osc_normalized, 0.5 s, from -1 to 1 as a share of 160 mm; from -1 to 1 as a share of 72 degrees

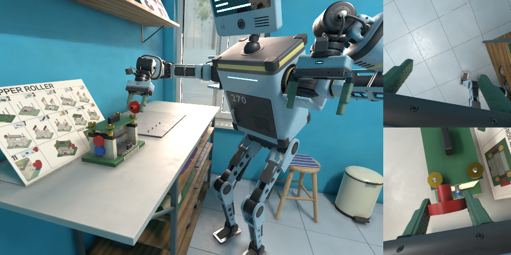R 590 -214 158, 42 33 -84, 62 -79 -1, 54. L 350 395 267, 19 8 -98, 1 -100 -8, 110. Base. Camera 910 619 370, -57 -76 -32, -80 59 4

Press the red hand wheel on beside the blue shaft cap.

[0.006, -0.143, -0.389, 0.000, 0.000, 0.007, 0.19, 0.000, 0.000, 0.000, 0.000, 0.000, 0.000, -1.00, 0.000, 0.000, 0.000]
